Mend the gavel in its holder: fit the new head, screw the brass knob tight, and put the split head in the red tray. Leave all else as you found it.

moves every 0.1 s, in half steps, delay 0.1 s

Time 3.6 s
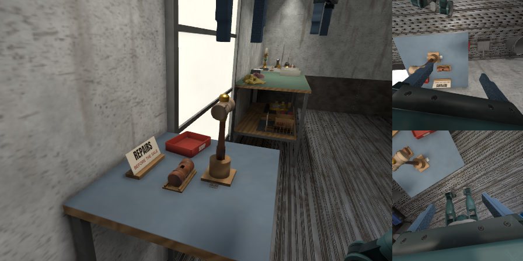C521 R589494435499600500560500580110e657453466 L520502360500600500440500420110e563456298

hold
R500506500 L500506500
R500520500e500518500 L500520500e500518500
R500532500e500534500 L500534500e500534500
R500536500e500540497 L500536500e501540502
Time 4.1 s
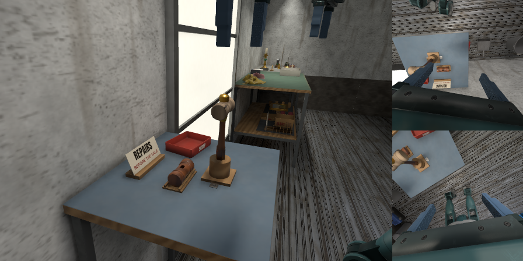C521 R589497435499600500560500580110e657454466 L520505360500600500440500420110e563457298

R500524500e500528497 L500524500e501528502
R500510500
hold
hold
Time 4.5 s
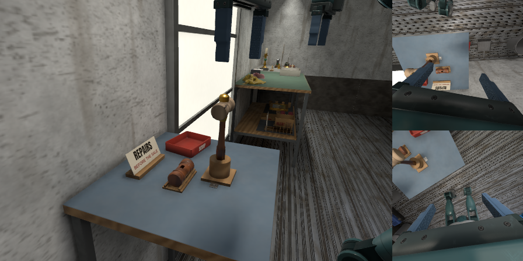C521 R589501435499600500560500580110e657460465 L520509360500600500440500420110e563464299

hold
R500502500
B502500502
B510501509
B524503522
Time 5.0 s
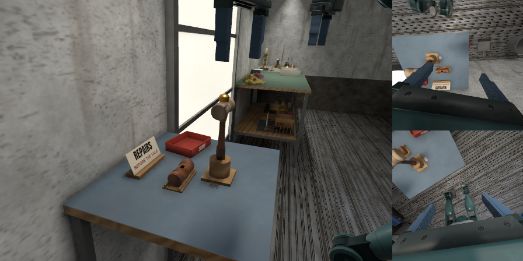C521 R589501435499600500559500580110e657460466 L519509359500600500440500420110e563463298

B539505536
B551507547
B558508553
B560509555
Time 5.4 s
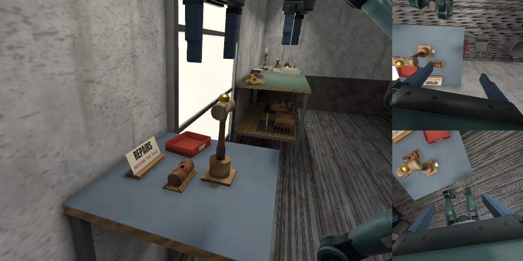C521 R565502435499600500550501587110e634460472 L505509352500600500450500414110e557463296

B556509552
B548507545
B537505534
B523503522
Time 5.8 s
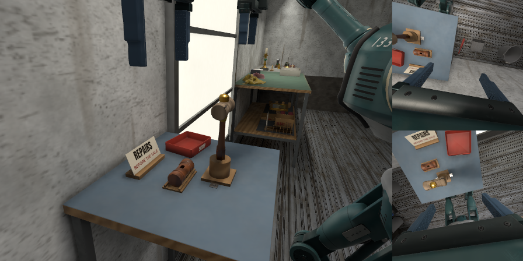C521 R535502430500600500537500593110e596460477 L487510339500600500463500407110e546463292

hold
hold
hold
hold
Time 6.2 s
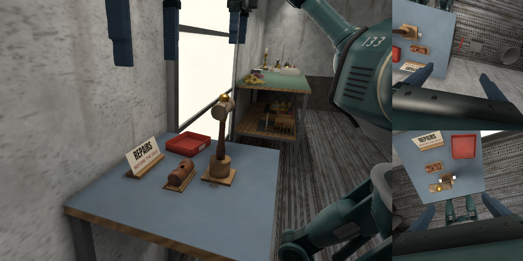C521 R531501429499600500535500594110e587460477 L486509337500600500465500406110e544463290

hold
hold
hold
hold
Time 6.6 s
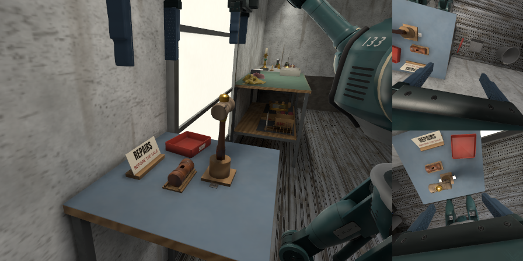C521 R531502429499600500535500594110e587460477 L485509337500600500465500406110e544463290

hold
hold
L501500492
L503502478501504502500
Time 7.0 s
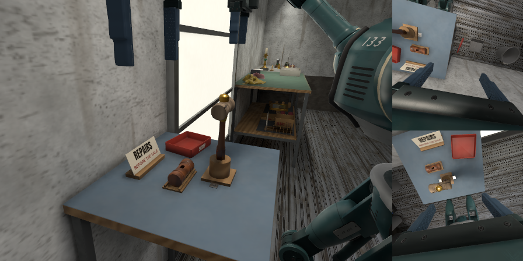C521 R531502429499600500535500594110e587460477 L485509337500600500465500406110e544463290

L506506459500506503500
L513510442500510503500e528516458
L517518431502514503500e537522447
L522526424504520502500e540536438
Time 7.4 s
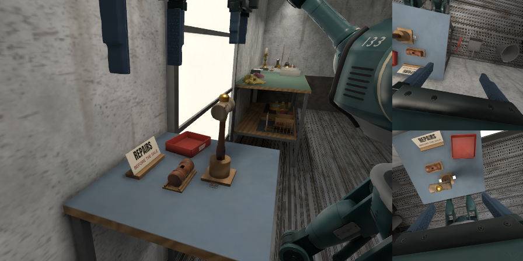C521 R531502429499600500535501594110e587460477 L487511327498600500460500409110e547466284

L527538425504524502500e541552432
L531552432505530503500e541566432
L534564450508538504500e536580436
L535572470510546503500e529592444
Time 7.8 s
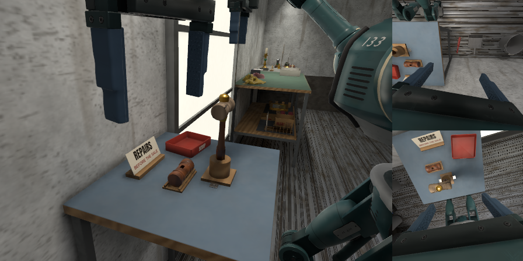C521 R531502429499600500535501594110e587460477 L493520312496600505443502418110e556476270

L533576494511552504500e518600455
L530576522513556507500e508604468
L526570546513562510500e494606482
L524560565511564514500e483600495
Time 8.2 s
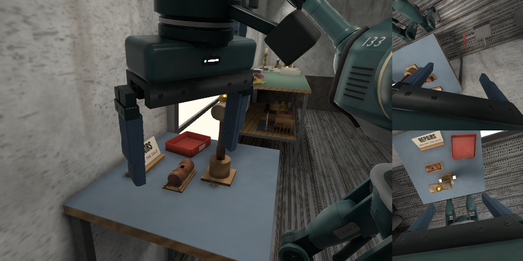C521 R531502429499600500535500594110e587460477 L500536313496599516415505447110e560498260

Re499500498 L522548579511566517500e473592508
L520536584511564520500
L517520586509560521500
L518514580508552519500
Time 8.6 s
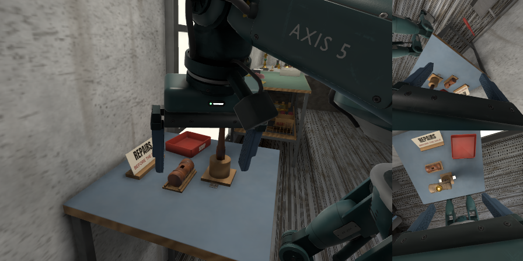C521 R531502429499600500535500594110e587460477 L504545329493596526400495492110e555517261

L516506572506544518500
L513502556505534516500e475528523
L510498538504524512500e482514516
L506498521502514506500e491506507
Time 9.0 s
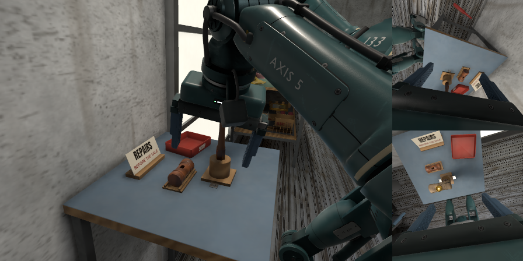C521 R531502429499600500535500594110e587460477 L508547343490594533404483521110e548528267

hold
hold
hold
R502502506500516500460 L501496512497512502460
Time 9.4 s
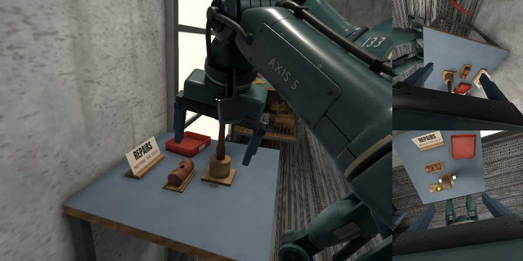C521 R531502429499600500535500594110e587460477 L508546345490594534405481525110e547529268

R506506513500536500460 L503492526493528508460
R510512525500564500460 L507484548487552516460e441512552
R513516536500590500460 L511478565483574521460e429486561
R515518542500604500465e540482515 L514474578481588525460e424460565
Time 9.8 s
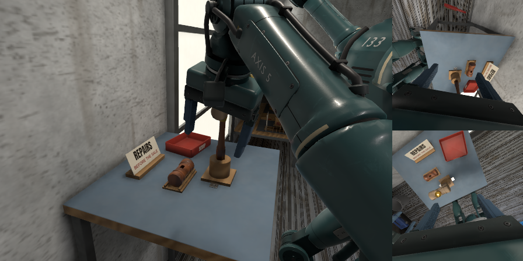C521 R532503433499600500564500577084e590460479 L509544352492595530418476551085e540532275

R515518542500610500500e540482512 L515472583480594523460e428442567
R517518540500610500500e539482510 L515472583481596521500e435428569
R517518540500612500500e539484507 L515472583481600518500e443422573
R516520543500612500500 L515472583482600516500e451424580
